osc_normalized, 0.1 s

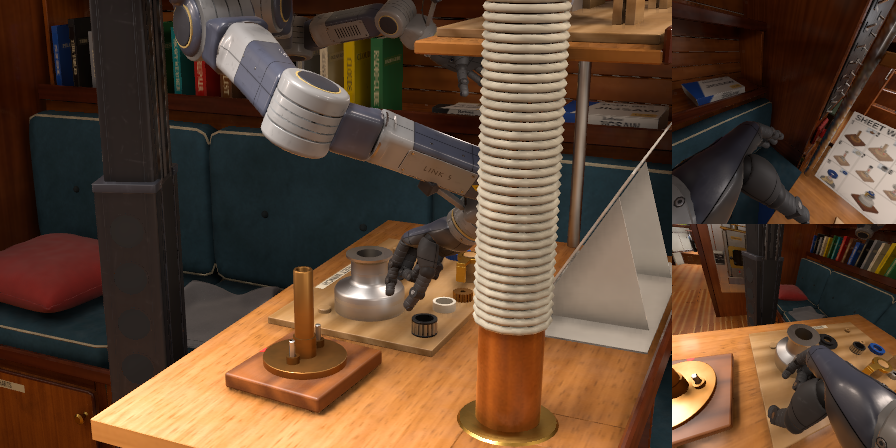R 363 -318 940, -39 -21 -90, -47 88 0, 28, tips 15 17 124, 15 77 125, 7 43 74, -10 40 66, -21 39 60. L 525 250 1154, 41 -58 -71, -82 -57 0, 96, tips 15 12 123, 21 -106 124, 4 -106 125, -13 -107 122, -28 -104 102. Base. Camera 376 -1602 1440, -8 95 -29, 100 8 -1

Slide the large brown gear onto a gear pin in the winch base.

[0.121, 0.115, -0.001, 0.005, -0.021, -0.121, 0.42, 0.000, 0.000, 0.000, 0.000, 0.000, 0.000, 0.000, 0.000, 0.000, 0.000, 0.000, 0.000, 0.000, 0.000, 0.000, 0.000, 0.000, 0.000, 0.000, 0.000, 0.000, -1.00, 0.000, 0.000, 0.000, 0.000, 0.000, 0.000, 0.000, 0.000, 0.000, 0.000, 0.000, 0.000, 0.000, 0.000, 0.000, 0.000, 0.000, 0.000]
